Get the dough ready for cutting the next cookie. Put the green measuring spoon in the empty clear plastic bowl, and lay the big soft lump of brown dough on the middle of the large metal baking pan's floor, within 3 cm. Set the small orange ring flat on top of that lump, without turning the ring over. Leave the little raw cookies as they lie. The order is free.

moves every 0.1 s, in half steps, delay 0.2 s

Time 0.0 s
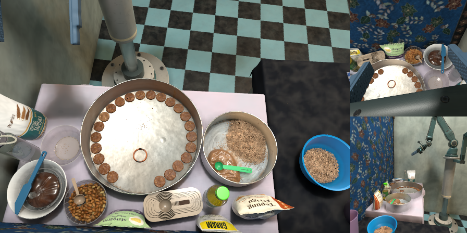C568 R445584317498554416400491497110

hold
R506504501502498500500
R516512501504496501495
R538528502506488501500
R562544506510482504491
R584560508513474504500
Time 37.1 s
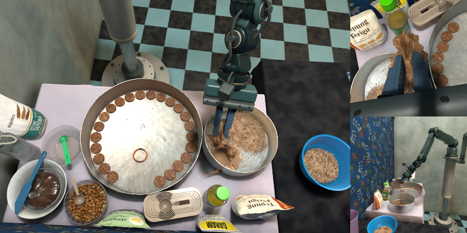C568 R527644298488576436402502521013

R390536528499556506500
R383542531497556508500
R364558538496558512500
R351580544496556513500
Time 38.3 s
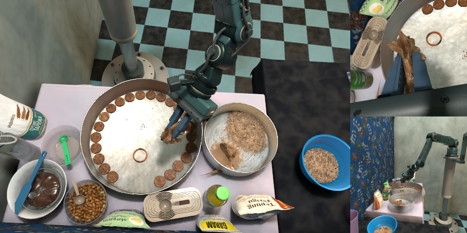C568 R500650300454571447434514574013

hold
hold
R504496511
hold
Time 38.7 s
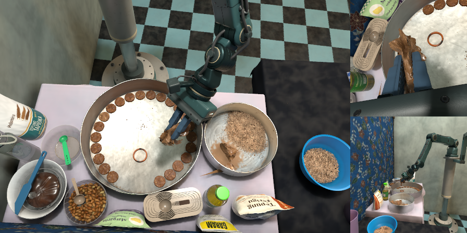C568 R500651299454571446435514574013

hold
hold
hold
R513494506
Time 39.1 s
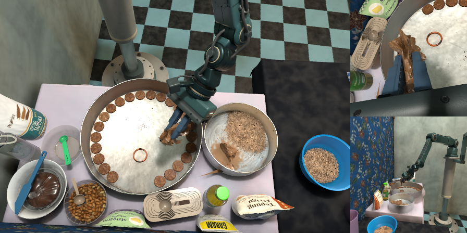C568 R500651300454571447434513574013

R521492506
R534490506
R546488506
R556486505
R568484503
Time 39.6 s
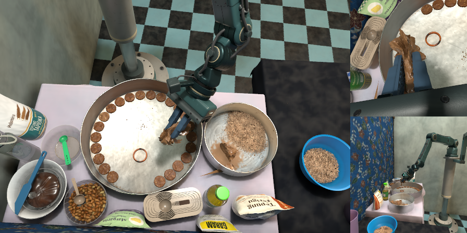C568 R500651300454572447434512574013

R577482503
R585482502
hold
R587482500
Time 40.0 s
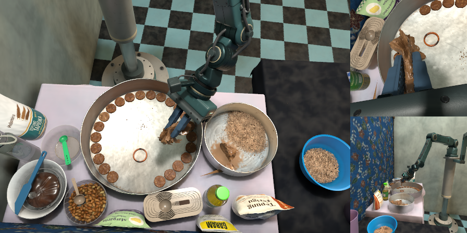C568 R500651301453572449434510575013

hold
hold
R500500498500500500500
hold
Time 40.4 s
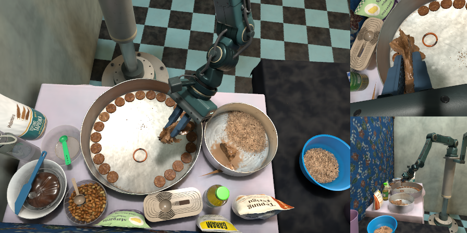C568 R499651301452572450435509575013

hold
hold
hold
R502502498500498500517
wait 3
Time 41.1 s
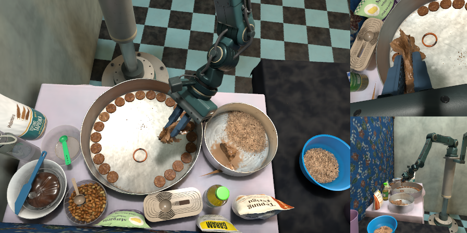C568 R499651301451571450435509575013

hold
hold
hold
hold
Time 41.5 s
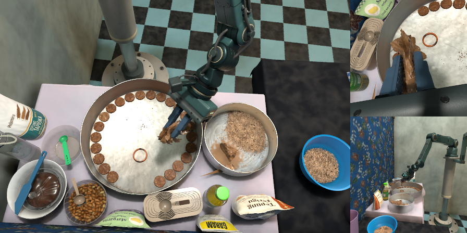C568 R500651301452571450435509575018

hold
hold
hold
hold
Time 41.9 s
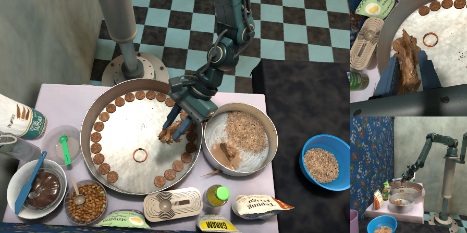C568 R500651301452571449434509575029

hold
hold
hold
hold
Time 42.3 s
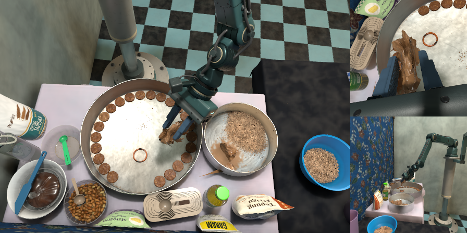C568 R500651301452572449434508575030

hold
hold
hold
hold
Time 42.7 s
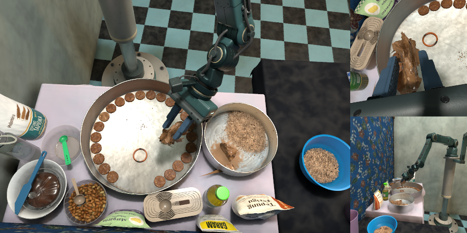C568 R500651301452572450434508575030

hold
hold
hold
hold
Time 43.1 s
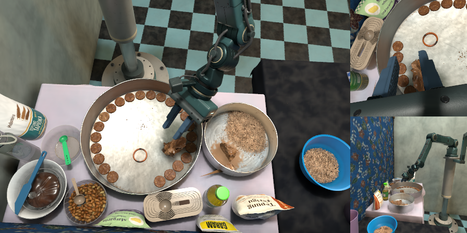C568 R500651301452572449434509575030

hold
hold
hold
hold
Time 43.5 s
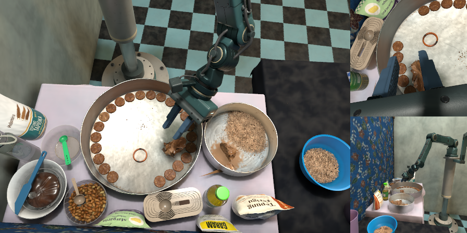C568 R500651301452572449434509575030

hold
hold
hold
hold
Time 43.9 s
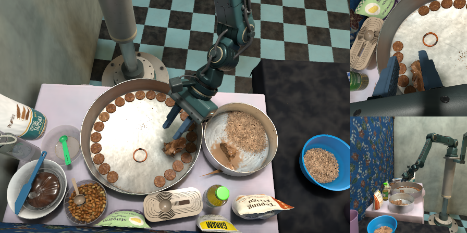C568 R500651301452572449434509575030

hold
R510504500502496500503
R524510500504490499510
R553520501508480499500
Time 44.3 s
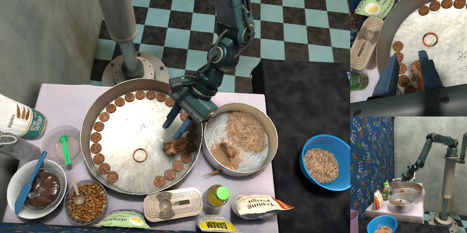C568 R500651301452572449434509575030

R575526498511472498514
R598534498512462498500
R610538498512456498510
R616542499512454500500
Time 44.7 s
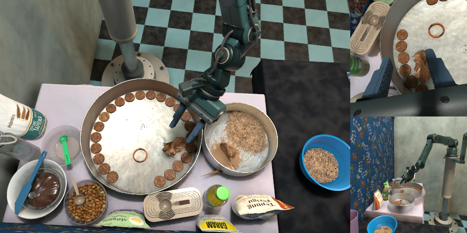C568 R508654301458574448426506567050

R616542499510454500507
R606538499506456499500
R593532499504460501503
R569524499502470500500
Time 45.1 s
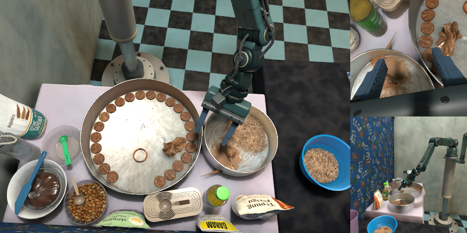C568 R530662301474579444410501543067

R547516500502482500500
R522508500500492498500
hold
R500500500500498500500
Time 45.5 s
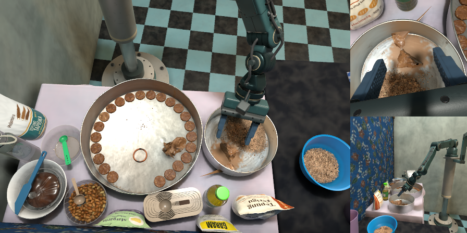C568 R544667301485580441403500524070

hold
hold
hold
R500512500500502500497
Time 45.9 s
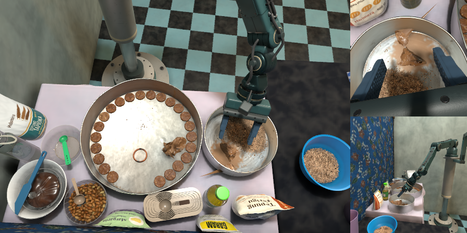C568 R545667301487580441402500522070

R498528502
R495554503500504500500
R495568505500506500489
R497572506
R499564504
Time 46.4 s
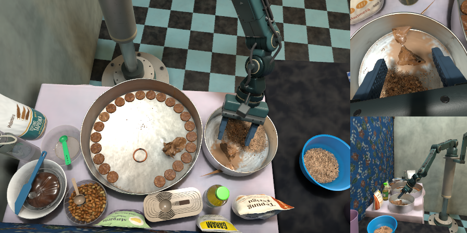C568 R545672301486580442403500524067

R500550500498502500500
R500536500498502500493
R500522500498498498500
R501510494498494500492
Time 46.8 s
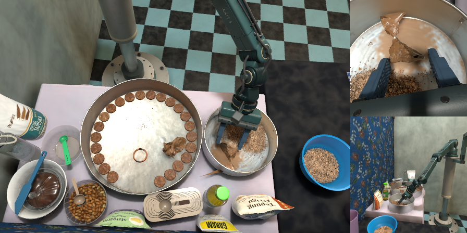C568 R544684302484580442403500526056

R500502488498494500500
R500502488496492501493
R500502488496492501500
R500502490496492501500
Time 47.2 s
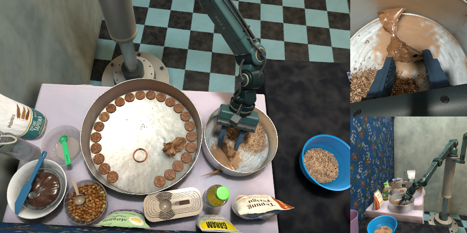C568 R544687301486579441403500524041

R502500490
R501500494
hold
R500500500500500500488
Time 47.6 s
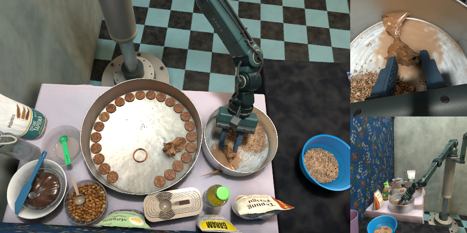C568 R544687299488578438402500519034

hold
hold
hold
hold
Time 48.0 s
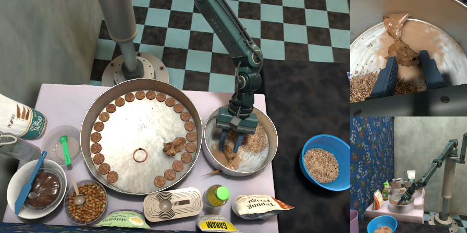C568 R544687299488578438402500519034

hold
hold
R499502496500496500500
R500502490498492500500
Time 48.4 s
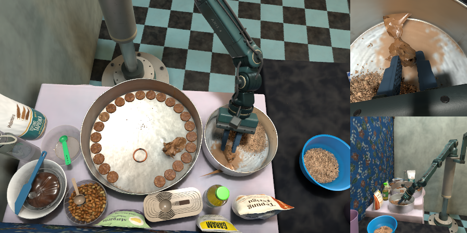C568 R544687299488578438402500519022

R499500482496490501500
R500498478494488501500
R500498478492486501500
R502500478492486499500
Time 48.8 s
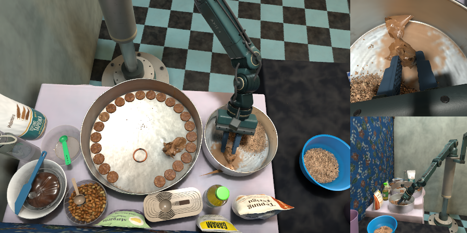C568 R544687297490577437401500515022

R502498478492486499500
R500500478494486501500
R500500478494488501500
R499500480494488501500
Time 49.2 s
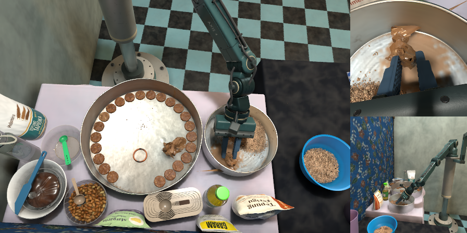C568 R545687293496574432400501506022

R498500486
hold
R500500498498498500500
hold
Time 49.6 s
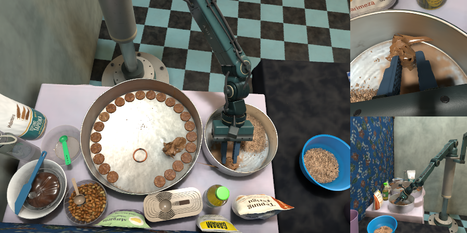C568 R545687289501571430400500499022

hold
hold
hold
hold
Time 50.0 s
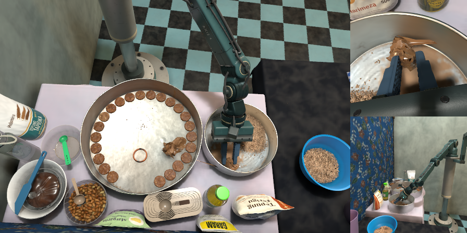C568 R545687289502570429400500498022

hold
R499500508502506500504
R499500516502510500508
R500502522504512501500
R501502520502512500540
R502500514502508500540
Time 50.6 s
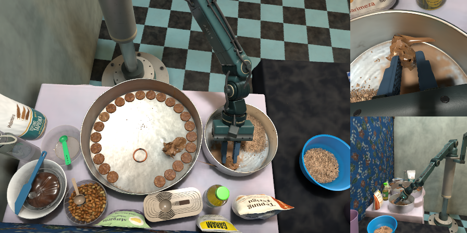C568 R544687290500571430400500501023

R501500506500504500529
hold
R500500500500498500497
R501500494500496500500
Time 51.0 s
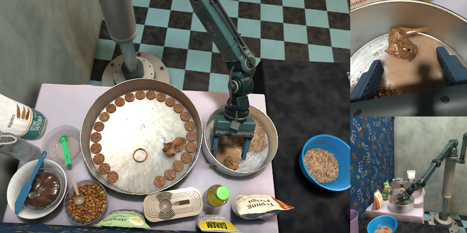C568 R545687293496572431400500506080

R503500484500492500490
R501502480500488500500
R503500480500486500483
R505498481500486500500
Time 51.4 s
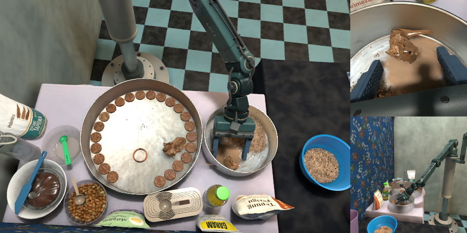C568 R545687292497572430400500504077

R505500483500486500488
R503500484500488500500
R502500488500490500488
R502500488500490500500
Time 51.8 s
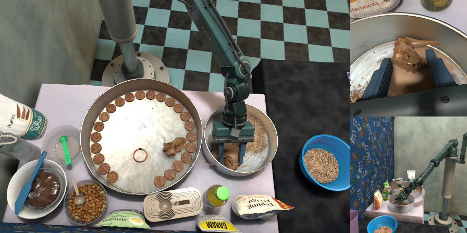C568 R546687288504572430400500495048

R500500490500492500490
R502500490500494500500
R501500492500496500500
R501502496500496500500
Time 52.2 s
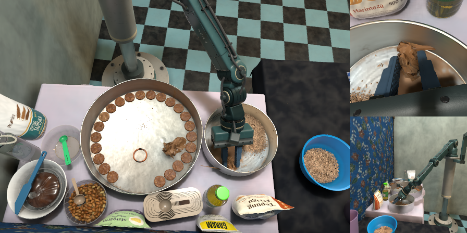C568 R546687286508572431401500488026

hold
hold
R498500500500500500490
R498500500500500500490
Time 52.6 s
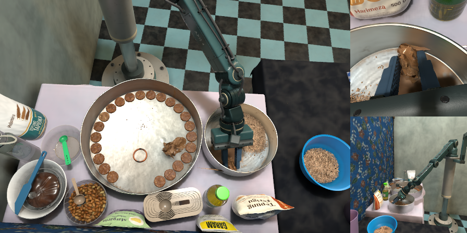C568 R546687285510572431401500486026

R498500500500500500490
hold
R500500500
R500500500500500500495
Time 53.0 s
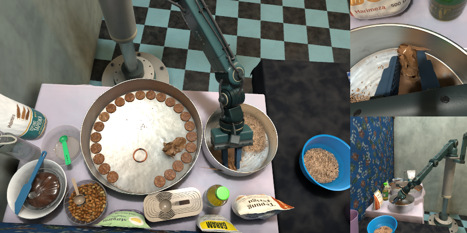C568 R546687285510572431401500486026

hold
hold
hold
R500494502
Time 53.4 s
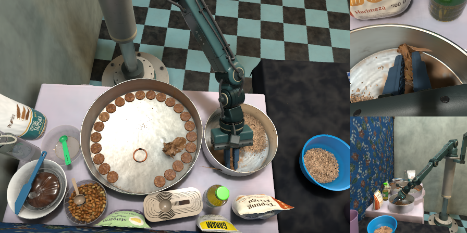C568 R546687285510572431401500486012

R499486504
R501476506
R499476506
R499474506
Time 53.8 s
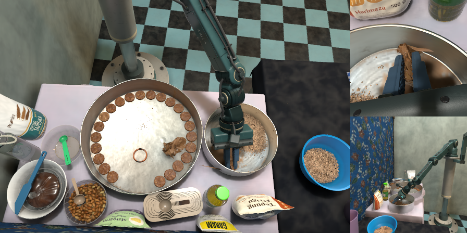C568 R546686285510572431401500486012

R499474506
R499466508
R498456510
R498442510
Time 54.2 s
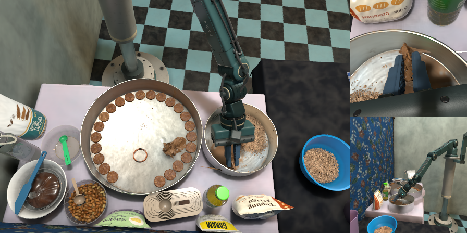C568 R546681287510572431401500486011

R500432512
R500426512
R500430512
R499444508
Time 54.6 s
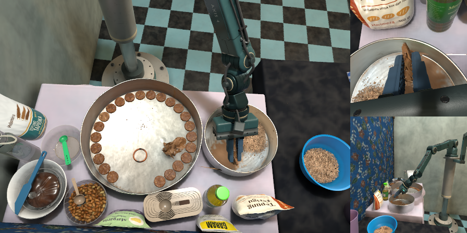C568 R545671288510572431401500486011

R499460506
R497476504
hold
hold
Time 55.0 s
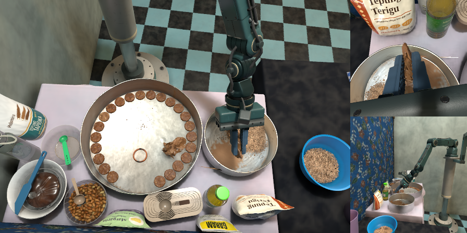C568 R545660290510572431401500485011

R500502500
hold
hold
hold
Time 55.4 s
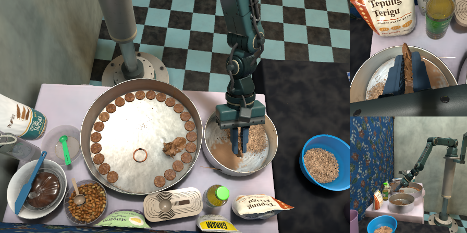C568 R545658291510572431401500486011

hold
hold
R488500502502504500500
R473500504502508498500
R450500510504514499500
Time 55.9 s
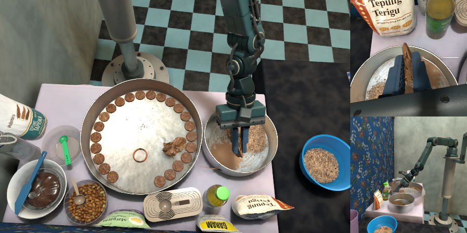C568 R545659291510572431401500486011

R429500514504518499500
R414500518506522501500
R406502519506526501500
R406500519506526501500
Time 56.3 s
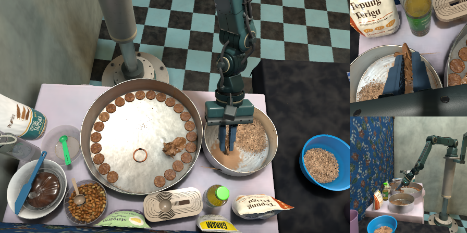C568 R534659293504574432400501495011

R403504520504526501500
R406512519504526501500
R414526518502522500500
R429544514502516500500
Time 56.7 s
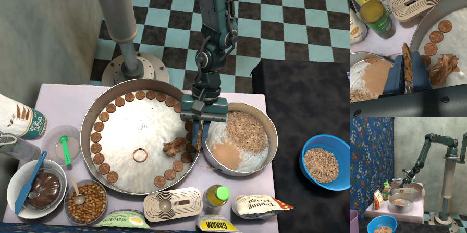C568 R516659296492576435401501512011

R449558512502510500500
R469566505
R479568505
R487564504
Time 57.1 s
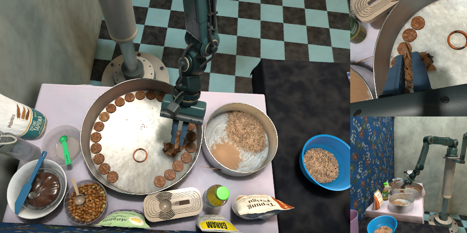C568 R503668298486577437403500522011

R491556503
R498542500
R498530500500500500519
R500518500
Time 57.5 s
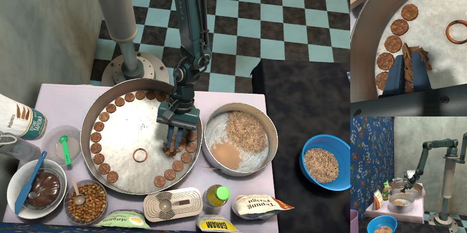C568 R501680299486577438403500523011

hold
R500502502
hold
hold
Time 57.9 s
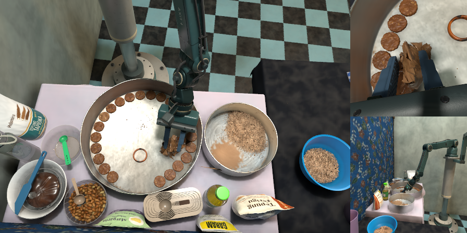C568 R501683299486577437403500523030

hold
hold
hold
R500488502
